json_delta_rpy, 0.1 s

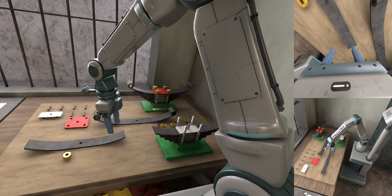R 425 234 111, -8 -17 -98, 91 -42 0, 57. Base. Camera -32 256 462, 86 -27 -44, -25 -96 11

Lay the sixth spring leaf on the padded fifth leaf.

{"arm": {"position": {"x": 2.8, "y": 18.0, "z": -6.1}, "rotation": {"roll": 1.4, "pitch": -0.5, "yaw": 3.7}}}
